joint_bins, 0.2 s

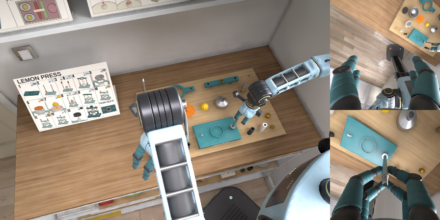R joints 107 58 -119 126 -91 73 -25, 378 -202 1046, 0 0 -100, 2 -100 0, 6, tips 18 -11 130, 19 11 130, -19 6 128, -19 -4 128. L joints 160 35 -129 72 -42 115 -61, 412 261 1467, 0 0 -100, 0 -100 0, 112, tips 19 66 131, 19 -66 131, -19 -66 131, -19 66 131. Torso joints 833. Base. Camera 270 383 2047, 33 -32 -89, -69 -73 0

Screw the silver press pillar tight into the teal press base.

124 124 133 126 127 128 211 0 128 128 128 128 128 128 128 128 128 128 128 128 128 128 128 128 128 128 128 255 128 128 128 128 128 128 128 128 128 128 128 128 128 128 128 128
